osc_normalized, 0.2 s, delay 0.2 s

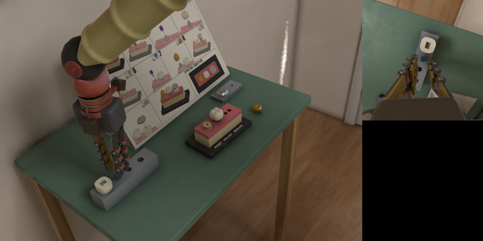R 770 288 85, 0 -1 -100, 94 34 -1, 22. Camera 170 646 747, 55 -54 -64, -74 -66 -9

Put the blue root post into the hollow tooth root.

[-0.001, 0.005, -0.005, 0.000, 0.000, 0.000, 0.66]
